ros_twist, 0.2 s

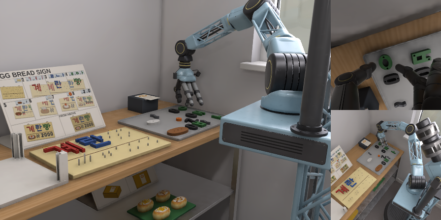R 734 -468 54, 0 0 -100, -91 42 0, 51, tips 0 -38 176, 30 122 159, 0 36 178, -30 125 157. Camera -266 1140 490, 55 -80 -25, -82 -58 3

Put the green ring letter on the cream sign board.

twist: {linear: {x: 0.004, y: 0.000, z: -0.059}, angular: {x: 0.00, y: 0.00, z: 0.00}}
gripper: {position: 0.051}
thumb: {thumb_x: 0.000, thumb_y: 0.000, thumb_z: 0.000}
index: {index_x: 0.000, index_y: 0.000, index_z: 0.000}
middle: {middle_x: 0.000, middle_y: 0.000, middle_z: 0.000}
ring: {ring_x: 0.000, ring_y: 0.000, ring_z: 0.000}
